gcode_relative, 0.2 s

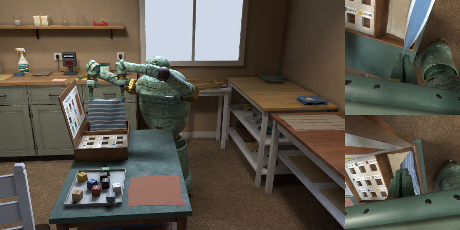R 561 -310 247, 26 1 -97, -84 -49 -23, 3. L 459 -125 249, 19 11 -98, -85 -49 -22, 3. Base. Camera 2140 999 834, -86 -39 -33, -41 91 1

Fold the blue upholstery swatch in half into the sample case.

T1 G91 G1 X-4.0 Y-2.0 Z-9.2 A0.0 B0.0 C0.0 S6.0
T2 G91 G1 X-4.6 Y-2.7 Z-9.6 A-0.3 B0.1 C0.0 S5.2
